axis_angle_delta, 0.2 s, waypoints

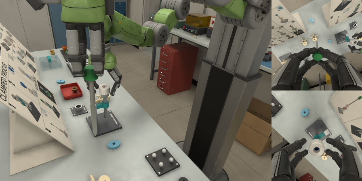R 561 -33 1024, -1 0 -100, 79 -61 -1, 52, tips 19 -35 146, 18 33 146, -18 34 146, -18 -34 146. L 673 206 1227, 0 0 -100, -43 -90 0, 1, tips 19 9 145, 18 -7 145, -18 -5 145, -18 6 146. Base. Camera 770 549 1389, -44 -74 -52, -87 49 4

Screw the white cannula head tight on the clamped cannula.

right position: 0.0 0.0 0.0; gripper: 5.8; thumb: 0.0 -0.3 0.1; index: 0.0 0.4 0.1; middle: 0.0 0.4 0.1; ring: 0.0 -0.5 0.1
left position: 0.0 0.0 0.0; gripper: 0.0; thumb: -0.1 -0.5 -0.2; index: 0.0 1.1 -0.5; middle: 0.0 1.0 -0.5; ring: 0.0 -1.1 -0.5
base: 0.0 0.0 0.0
